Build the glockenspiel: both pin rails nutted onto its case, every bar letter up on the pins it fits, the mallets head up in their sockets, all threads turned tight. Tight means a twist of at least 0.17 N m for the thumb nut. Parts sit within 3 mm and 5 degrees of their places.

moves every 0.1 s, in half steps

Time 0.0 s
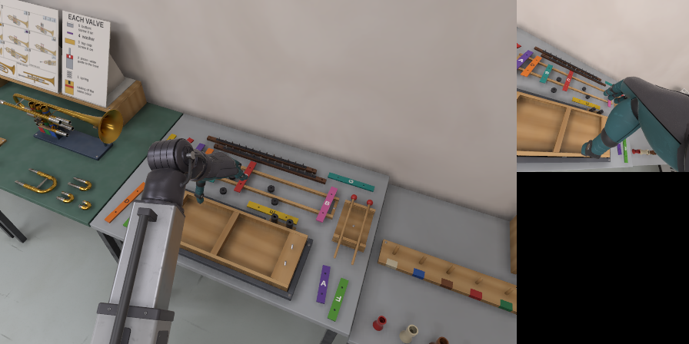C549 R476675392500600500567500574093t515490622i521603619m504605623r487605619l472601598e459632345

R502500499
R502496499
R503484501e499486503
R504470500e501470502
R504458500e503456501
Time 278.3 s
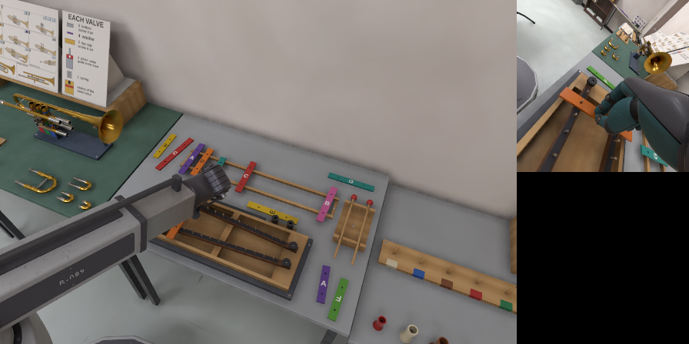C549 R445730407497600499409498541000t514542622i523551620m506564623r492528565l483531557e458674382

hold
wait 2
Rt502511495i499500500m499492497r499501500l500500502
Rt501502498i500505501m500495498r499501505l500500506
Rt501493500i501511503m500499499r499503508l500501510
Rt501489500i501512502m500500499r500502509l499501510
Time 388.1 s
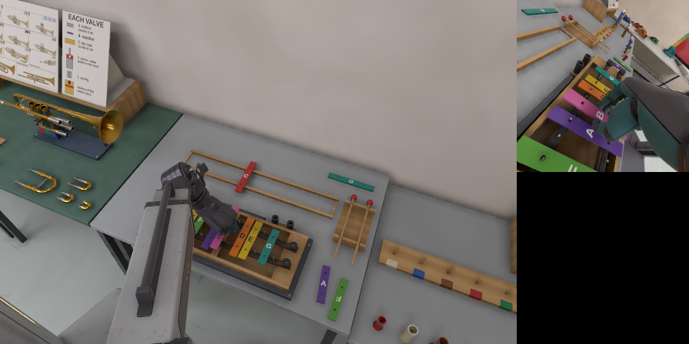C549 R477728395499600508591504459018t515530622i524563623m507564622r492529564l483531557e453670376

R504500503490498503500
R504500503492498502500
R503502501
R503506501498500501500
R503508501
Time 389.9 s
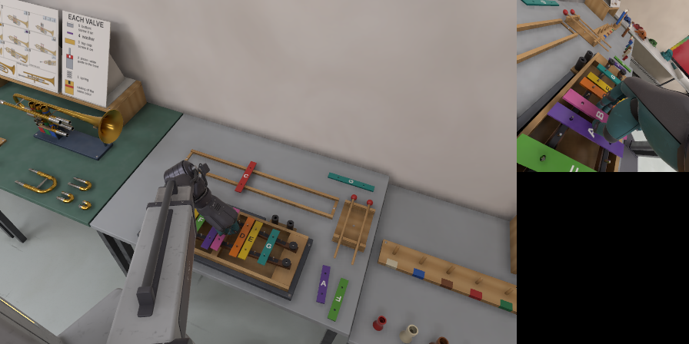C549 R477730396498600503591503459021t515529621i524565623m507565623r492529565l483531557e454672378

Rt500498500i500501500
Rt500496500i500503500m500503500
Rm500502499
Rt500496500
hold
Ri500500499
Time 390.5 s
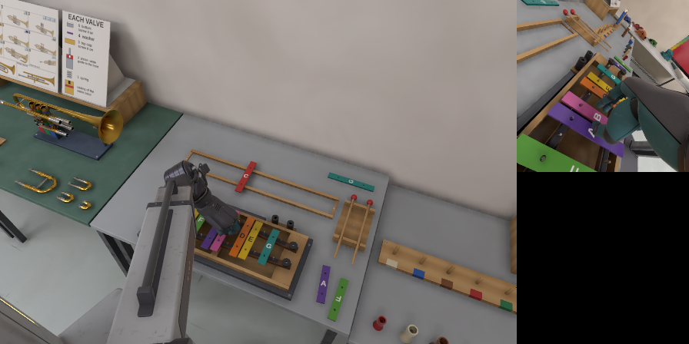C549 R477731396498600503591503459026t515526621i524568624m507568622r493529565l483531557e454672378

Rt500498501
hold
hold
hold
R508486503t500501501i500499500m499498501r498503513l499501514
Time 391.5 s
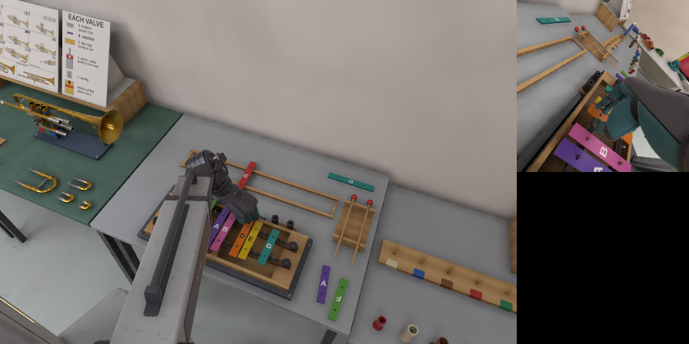C549 R493726405497600502595504470015t515533621i524563623m506563622r491532578l482532570e465669384

R602510555504460498500t500501500i500498500
R602512555504454498500t501506498i499496499m500497499r500499497l501500499
R601510553504450498500t500500501i500501500m500500501r500499500l501500500
R601512553504450498500i500502501m500501501
R601512553503450496500
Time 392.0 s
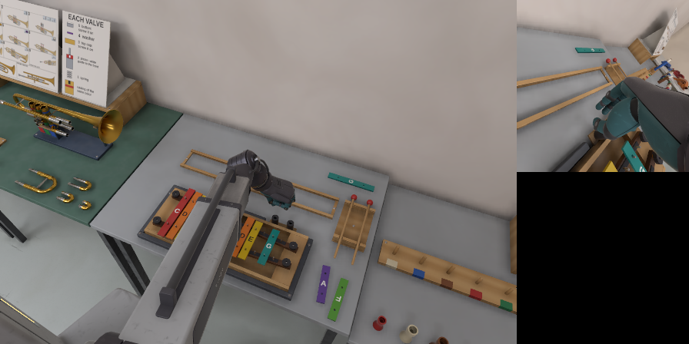C549 R519729419496600502599504512015t515533622i523563623m506563623r491531579l482532570e487672387

R601512553505450497500t500499500m500501500
R601512553505450497500r500500499
R601512553505450497500i500499500
R602514555504450498500
R601512553504450498500
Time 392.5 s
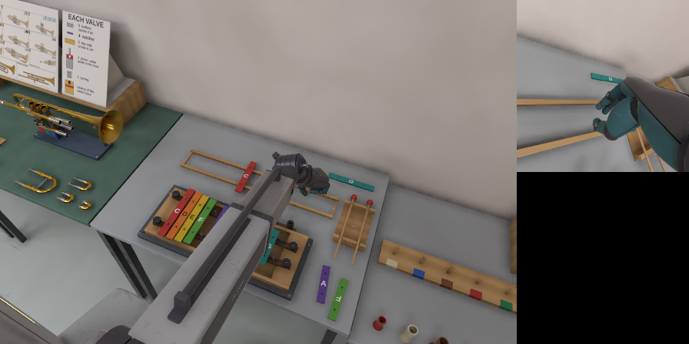C549 R545732433496600502584502554016t515532622i523563623m506563623r491531578l482532570e514675391

R601512553504450498500
R602512555506450499500
R604510554504452500500
R601506553504454500500
R604504554504454500500
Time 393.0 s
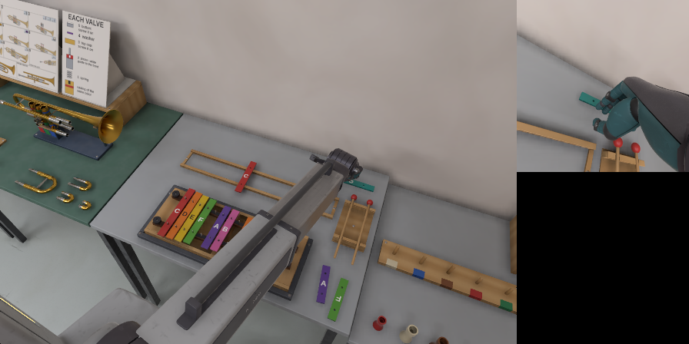C549 R569735446495600503557501582016t515532622i523563623m506563623r491531578l482532570e546679399

R596502552504460500500
R563500534504474500500
R527500514
hold
R499500498500500500500
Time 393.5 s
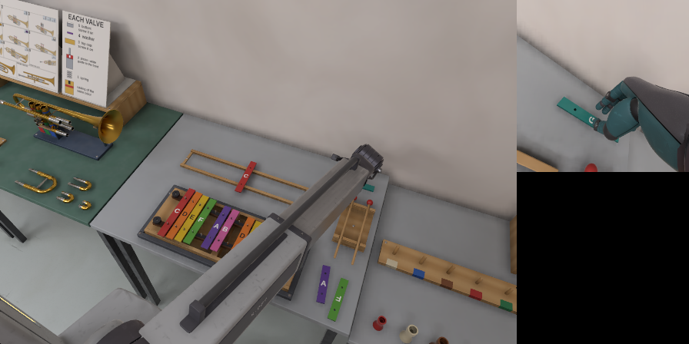C549 R582735453495600504539499592016t515532622i523563623m506563623r491531578l482532570e563680405

hold
hold
R499514503
R498526505
R499532503
R501530502502500499500
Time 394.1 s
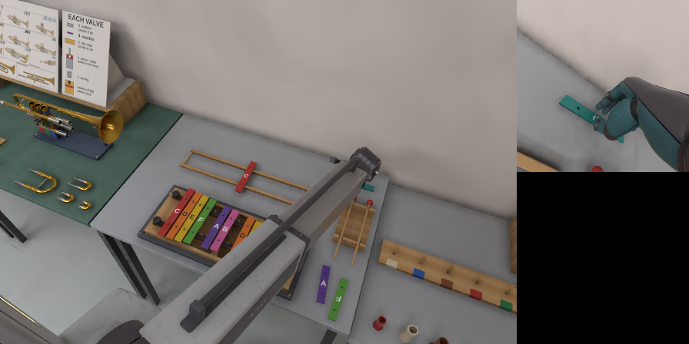C549 R581739454495600503539499592016t515532622i523563623m506563623r491531578l482532570e562684405

R500526500
R500520500
R502510499
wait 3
Rm500499500
hold
hold
Rt500505499i500497499m500497499
Rt501508498i500495499m500496498r500499496l501500498
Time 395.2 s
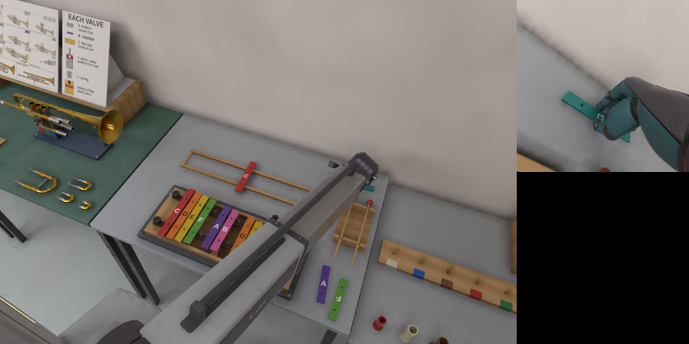C549 R581743454495600504539498592015t515532622i524562623m506563623r491531578l482532570e562688405

Rl501499497
Rr500499496l501499496
Rr500499496l501500497
Rt500505498i499498499m500497499r500499496l501500497
Rt500506498r500499496l501500497
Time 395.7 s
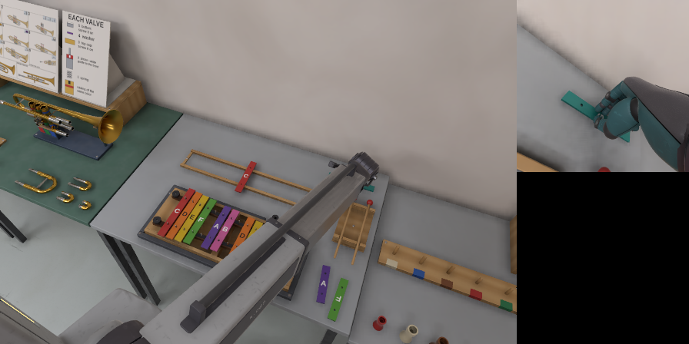C549 R581743454495600504539498592007t516537621i523557621m506560621r491530573l483531564e562687405

Rt500507497i500498499m500496499r500499496l501500497
Rt500508497r500499496l501500497
Rt501509496i500498500m499496499r500499496l501500497
Rr500499496l501500497
Rr500500496
hold
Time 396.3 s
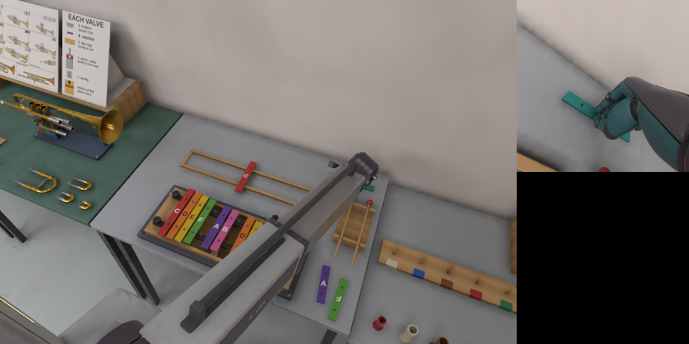C549 R581743454495600504539498592005t515537620i523554621m506560621r492528566l483531558e562687405

hold
Rt501509497r500500497l500500499
R502502499
R502500499
R503498501
R503492501
R502486499
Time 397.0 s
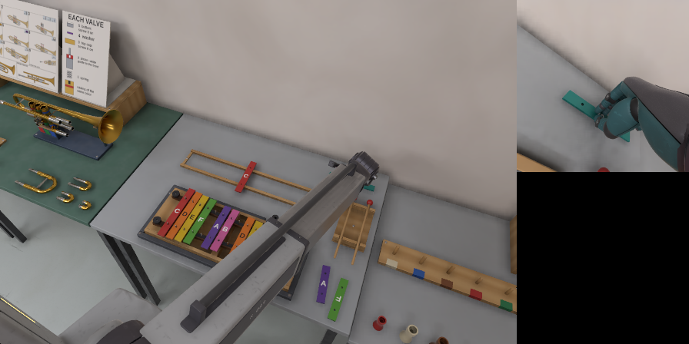C549 R581742454495600504539498592004t516539620i523554621m506561622r492528565l483531557e562687405

R502482499r500501498
R502484499
hold
hold
hold
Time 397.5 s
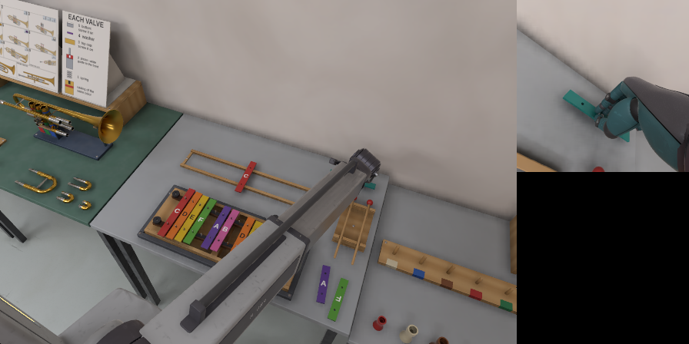C549 R582739454495600504539498592004t516539620i523554621m506562623r492529564l483531556e562684405

R480480492500502500500
R457462481500504500500
R440450471500506500500
R432448469500508500500
R424454466500514500500
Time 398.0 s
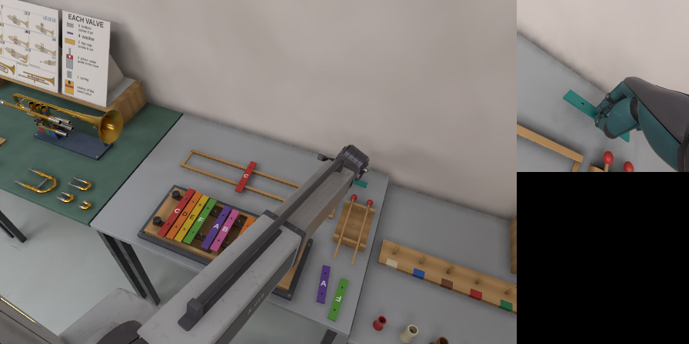C549 R570730449495600505543498590004t516539620i523554621m506562623r492529564l483531556e550676400

R418466464500522500500
R415478461500530500500
R413486462499536498500
R411492463499538498500
R410494461497540499500
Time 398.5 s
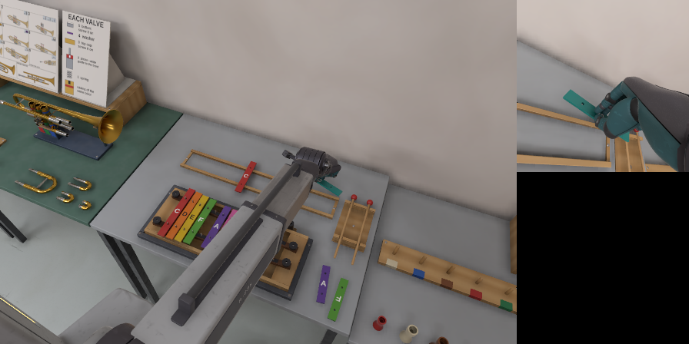C549 R547725439498600506566497575004t516539620i523554621m506562623r492529564l483531556e522670391

R410496461497540499500
R410496461499540498500
R409496459499542498500
R410496461497542499500
R410496461497540499500
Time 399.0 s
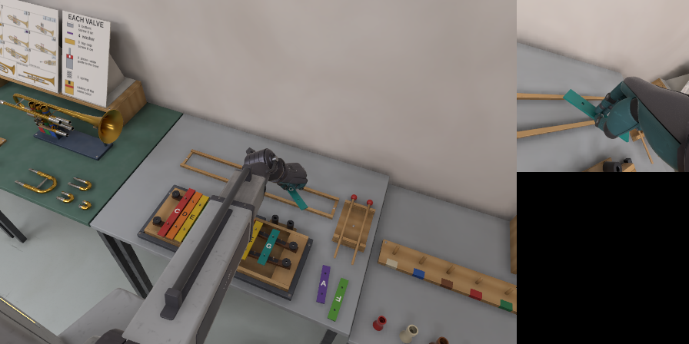C549 R526724430501600506587496549004t516539620i523554621m506562623r492529564l483531556e494669386

R410494461497540499500
R410494461498540501500
R410496461498542501500
R408496462497542499500
R408496462497540499500
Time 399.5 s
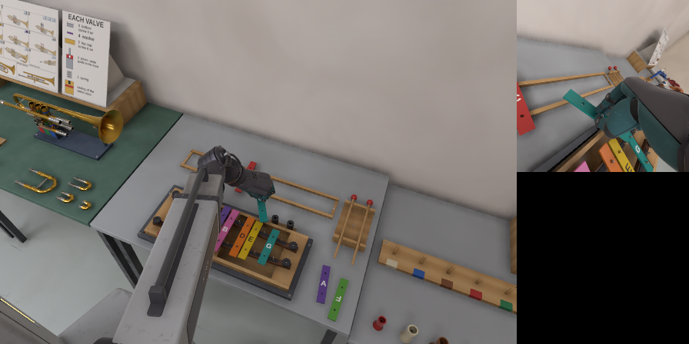C549 R499722418505600505599495511004t516539620i523554621m506562623r492529564l483531556e469668385

R408496462497540499500
R411498463498540501500
R411504463496540502500
R410510461496538502500
R411514463496536502500
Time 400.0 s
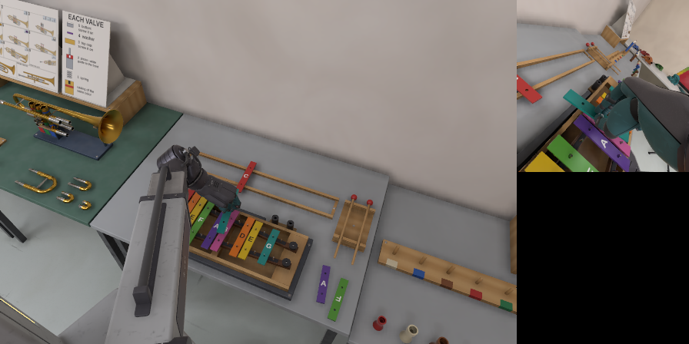C549 R478722409507600503598494479004t516539620i523554621m506562623r492529564l483531556e448668386

R416514465496534502500
R448510479496522502500
hold
hold
R503500501
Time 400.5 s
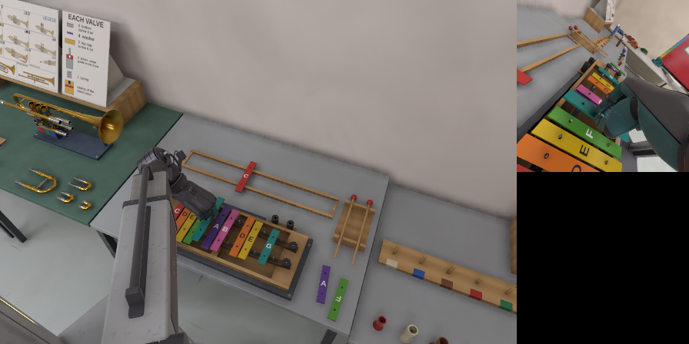C549 R464724403508600501592493461004t516539620i523554621m506562623r492529564l483531556e439670387

hold
hold
R502504499500498504500
R503510496500498509500
R505512496501496511500
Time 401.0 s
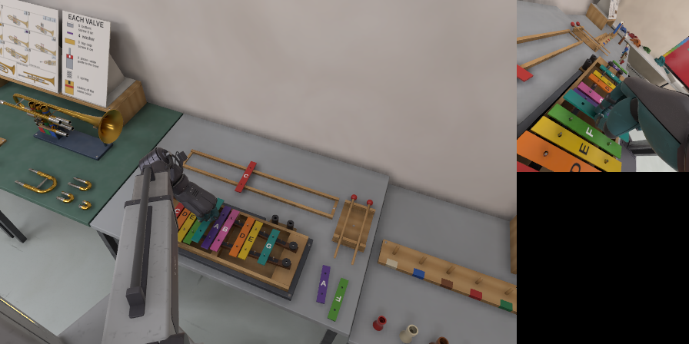C549 R464725403503600500592497462004t516539620i523554621m506562623r492529564l483531556e440670386

R503510496503496510500
R503506496501498506500
hold
R503504501
R503506501
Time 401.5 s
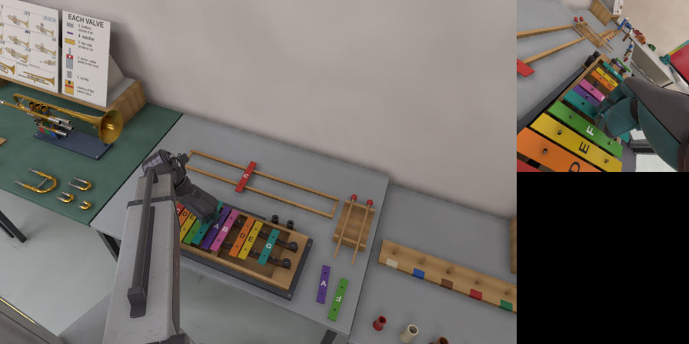C549 R464727403500600501593501463004t516539620i523554621m506562623r492529564l483531556e442670385

R502508499
R502506499
R502506499
R503506501
R503504501
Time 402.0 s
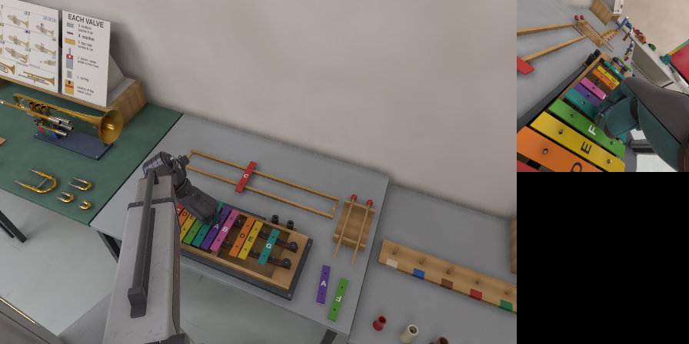C549 R464729402500600501593501463004t516539620i523554621m506562623r492529564l483531556e442672385

hold
hold
hold
hold
R502502499
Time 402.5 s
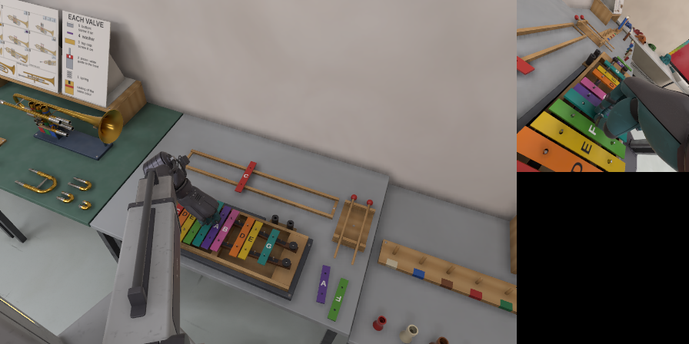C549 R464729402500600501593501463004t516539620i523554621m506562623r492529564l483531556e442672385

R502506499
hold
hold
hold
Rt500506498i500501500r499500500l500500502
Rt500500499i500505501m500498499r499501506
